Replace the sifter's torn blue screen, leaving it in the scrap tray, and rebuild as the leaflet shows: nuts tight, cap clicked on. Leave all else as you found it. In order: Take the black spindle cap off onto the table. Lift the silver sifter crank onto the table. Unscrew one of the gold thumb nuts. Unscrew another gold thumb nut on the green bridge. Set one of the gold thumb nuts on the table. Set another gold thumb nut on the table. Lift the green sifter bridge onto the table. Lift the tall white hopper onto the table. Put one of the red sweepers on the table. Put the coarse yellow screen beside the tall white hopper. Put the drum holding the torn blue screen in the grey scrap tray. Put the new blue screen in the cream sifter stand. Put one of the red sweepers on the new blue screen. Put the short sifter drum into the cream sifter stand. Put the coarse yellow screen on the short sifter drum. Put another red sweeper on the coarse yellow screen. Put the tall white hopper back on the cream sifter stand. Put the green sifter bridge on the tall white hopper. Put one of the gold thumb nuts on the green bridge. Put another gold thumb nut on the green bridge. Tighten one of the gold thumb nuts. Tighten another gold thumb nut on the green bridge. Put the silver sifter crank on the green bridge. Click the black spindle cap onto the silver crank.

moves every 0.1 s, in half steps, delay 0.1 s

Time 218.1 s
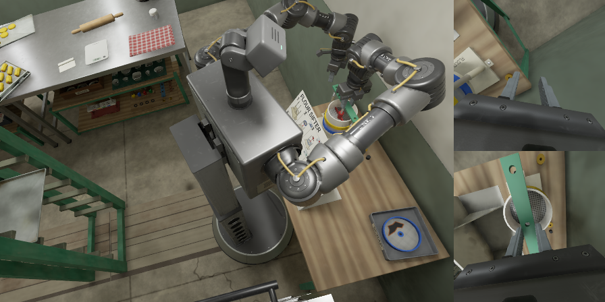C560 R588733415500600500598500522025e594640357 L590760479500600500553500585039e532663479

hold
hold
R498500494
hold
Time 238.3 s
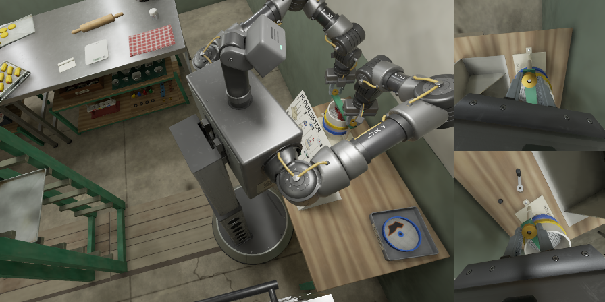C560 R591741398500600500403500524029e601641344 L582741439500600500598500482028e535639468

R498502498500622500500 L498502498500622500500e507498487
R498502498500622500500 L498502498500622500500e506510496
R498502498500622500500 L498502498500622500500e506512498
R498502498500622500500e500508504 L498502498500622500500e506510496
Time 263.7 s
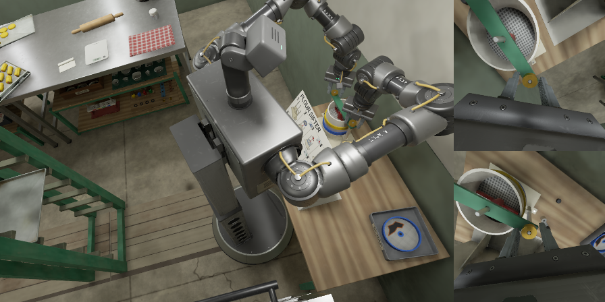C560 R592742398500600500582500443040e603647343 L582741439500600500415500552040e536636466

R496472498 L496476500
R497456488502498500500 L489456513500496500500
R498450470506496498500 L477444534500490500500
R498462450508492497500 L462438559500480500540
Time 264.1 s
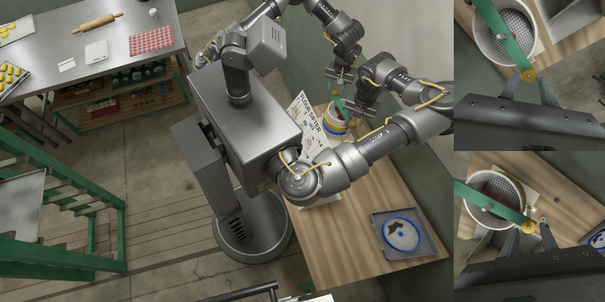C560 R592736397500600501583500444040e603644341 L581736441500600500414501551040e534632466

R499486438510490497500 L452438578500472500540
R503522436514488495500e524516424 L447440590500466502540
R503558442517484493500 L445446595500464502540
R502584452519480490500 L445452597500464500531
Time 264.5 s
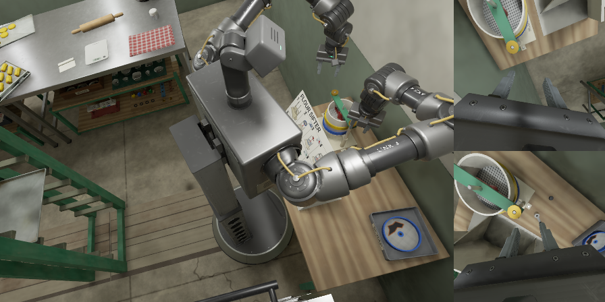C560 R592735385503600509587502450040e607642327 L573723456500600500406500533065e522624477

R501600464521478490500 L445458595500468500500e434494555
R500606478521480490500 L450468582500476502500e448506548
R499610486519482488500 L459480565500484502500e465512535
R499608492515484489500 L473492542
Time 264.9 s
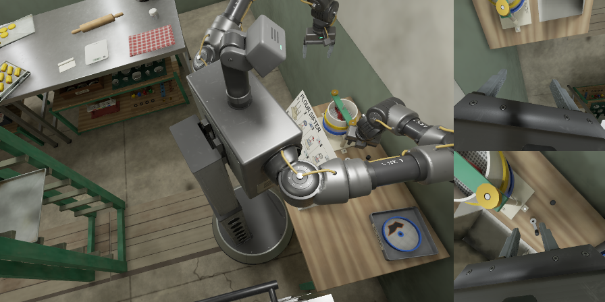C560 R593754379507597524593502463040e612657314 L563715474500600500401500514089e506621489

R500604496513488491500 L487498519502496500500
R500592498510492495500e493580483
R500572498
R498544500
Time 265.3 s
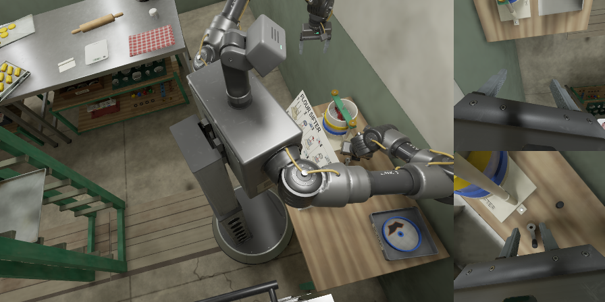C560 R593773378510594531595500470040e612675308 L561715478500600500401500511089e502621492

R496522500
hold
R498500502
hold
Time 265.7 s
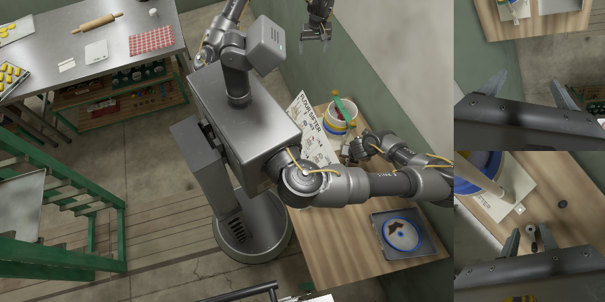C560 R593777378510594532595500470040e611680307 L561715478500600500401500512089e502621492

hold
hold
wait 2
L498502498
hold
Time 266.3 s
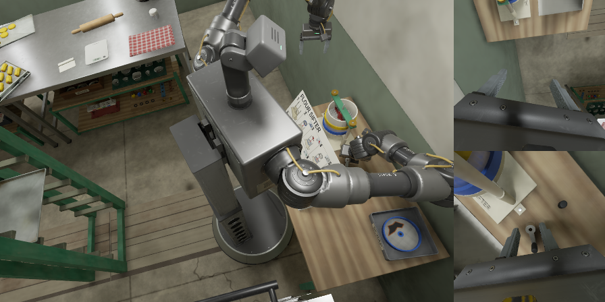C560 R593777379510594532595500470040e611680307 L561715478500600500401500512089e502621492

hold
hold
R496520498
R496542498500502500500
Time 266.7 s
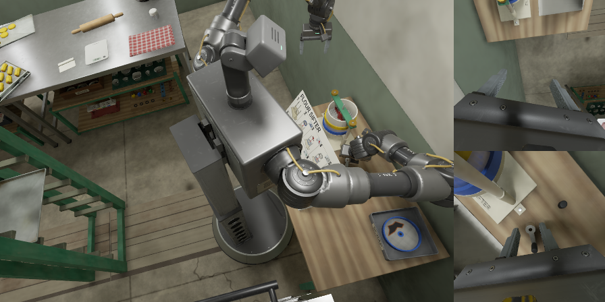C560 R594777379510594532596500470040e611680308 L561715477500600500401500512089e503621492

R496554498
R498548500
R498534498
R498520498
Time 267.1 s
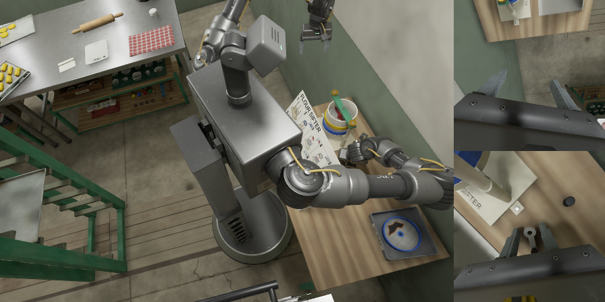C560 R593787379510594532595500470040e610686308 L561715477500600500401500512089e503621492

R498508500
hold
hold
R498502498500500498460
hold
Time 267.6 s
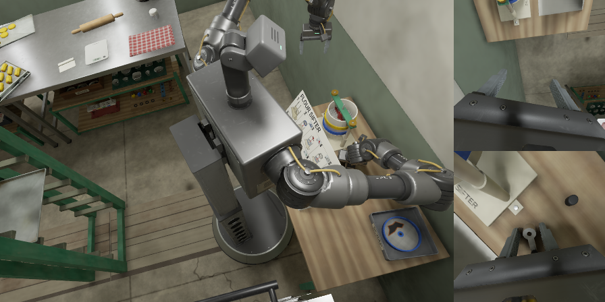C560 R593788379510594532595500470040e609689308 L561715477500600500401500512089e503621492

hold
hold
hold
hold
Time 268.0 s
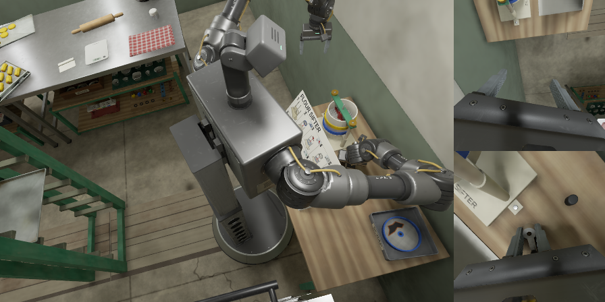C560 R593789378511594532595500470023e609689308 L561715477500600500401500512089e503621492

R498496500
R498474500
R498446500e511454507
R498418500498498500500
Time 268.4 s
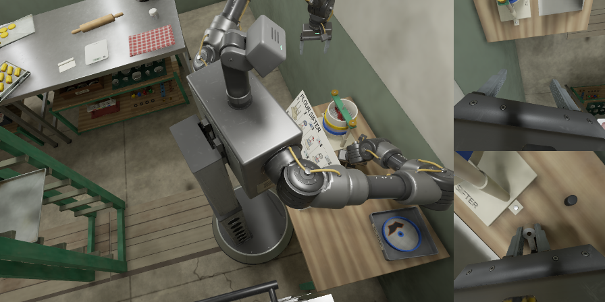C560 R593787378510594532595500470023e609688307 L561715477500600500401500512089e503621492

R496400500496496500500
R494388502492490499500
R494382506488484499500e508400529
R493380513486478499500e501392540
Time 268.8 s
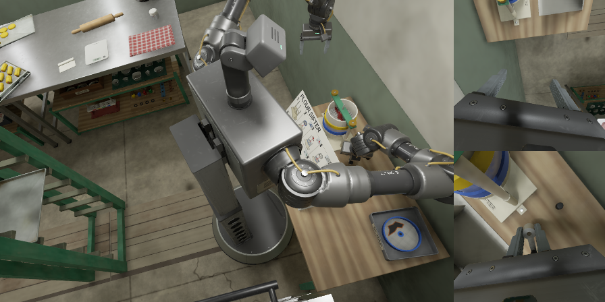C560 R593768379510595530596499472023e612673309 L561715477500600500401500512089e503621492

R493380517484476499500e492388549
R490382527482474499500
R489386537480472500500
R486394555478470500500
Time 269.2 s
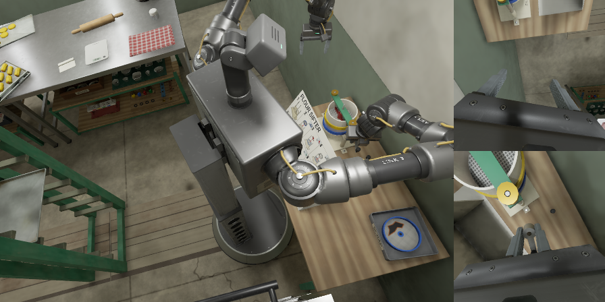C560 R593745382507597522599496488023e611651316 L561715477500600500401500512089e503621492

R483408571478470502500
R481434592480472502500
R478462606482474503500e446470627 L496502500
R479496610484478503500
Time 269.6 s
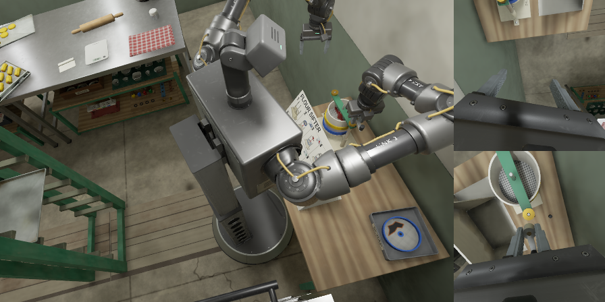C560 R590727395503600509600496508023e604636333 L561715477500600500401500512089e503621492

R480518604488482501500
R484532581494488500500
R490536553498494500500
R494530525500498500500
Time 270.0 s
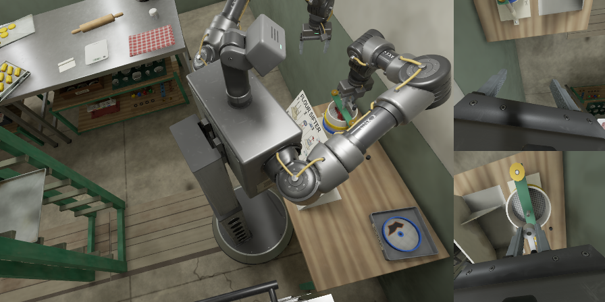C560 R587728415500600500598500521023e593637356 L561715478500600500401500512089e503621492

R496520504
hold
R498504496
hold
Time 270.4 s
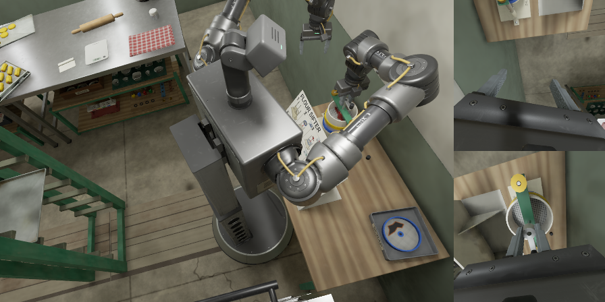C560 R587733419500600500598500522023e591640360 L561715477500600500401500512089e503621492

hold
hold
R498504494
R497506492500502500500
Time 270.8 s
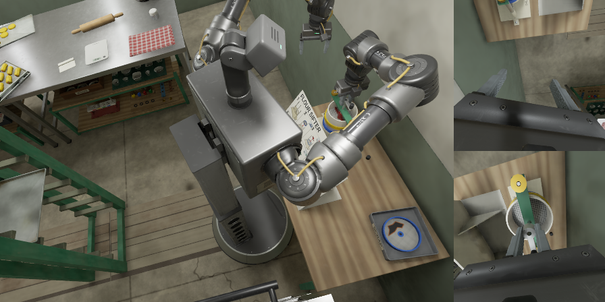C560 R587733419500600500598500522023e591640360 L561715478500600500401500512089e503621492

R498512494
R498518496
R498534498
R498544498
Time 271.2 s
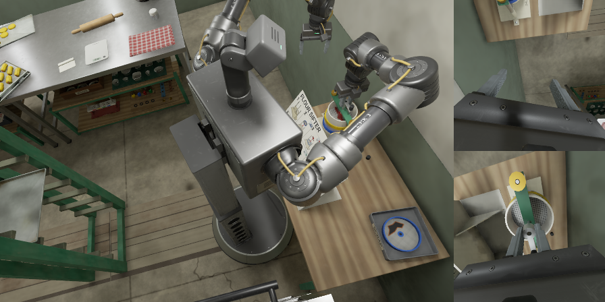C560 R587735418500600500598500521023e592642360 L561715477500600500401500512089e503621492

R496540498
R496524498
hold
hold
